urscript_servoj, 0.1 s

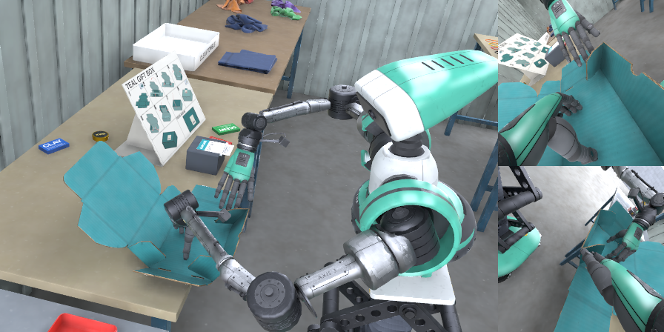R joints 88 69 -85 113 101 -63 -48, 445 -207 855, 5 -17 -98, 8 98 -16, 27, tips 56 104 74, 26 142 99, 4 150 106, -17 146 97, -40 123 85. L joints 67 29 -61 84 84 -68 -41, 539 20 817, 0 -1 -100, -13 99 -1, 79, tips 15 1 124, 21 -93 125, 4 -94 125, -12 -94 122, -28 -94 108. Torso joints 204. Base. Camera 306 1054 1683, 9 -86 -50, -98 -17 12
servoj([1.5339, 1.2117, -1.4910, 1.9795, 1.7598, -1.1016, -0.8329]) # right
rq_move(183) # right
set_thumb([0.056, 0.104, 0.074]) # right
set_index([0.026, 0.142, 0.099]) # right
set_middle([0.004, 0.150, 0.106]) # right
set_ring([-0.017, 0.146, 0.097]) # right
set_little([-0.040, 0.123, 0.085]) # right
servoj([1.1661, 0.5087, -1.0585, 1.4580, 1.4624, -1.1796, -0.7176]) # left
rq_move(44) # left
set_thumb([0.015, 0.001, 0.124]) # left
set_index([0.021, -0.093, 0.125]) # left
set_middle([0.004, -0.094, 0.125]) # left
set_ring([-0.012, -0.094, 0.122]) # left
set_little([-0.028, -0.094, 0.108]) # left
set_torso([0.204])
set_base([0.000, 0.000, 0.0000])

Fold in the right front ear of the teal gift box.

servoj([1.5639, 1.1255, -1.4931, 1.9970, 1.6780, -1.1656, -0.8413]) # right
set_thumb([0.055, 0.103, 0.074]) # right
set_index([0.027, 0.144, 0.097]) # right
set_middle([0.004, 0.149, 0.106]) # right
set_ring([-0.018, 0.146, 0.096]) # right
servoj([1.1556, 0.5046, -1.0640, 1.4423, 1.4616, -1.1728, -0.7302]) # left
rq_move(84) # left
set_thumb([0.015, -0.007, 0.125]) # left
set_index([0.021, -0.090, 0.125]) # left
set_middle([0.004, -0.092, 0.125]) # left
set_ring([-0.012, -0.095, 0.122]) # left
set_little([-0.028, -0.095, 0.107]) # left
set_base([0.000, 0.000, 0.0004])
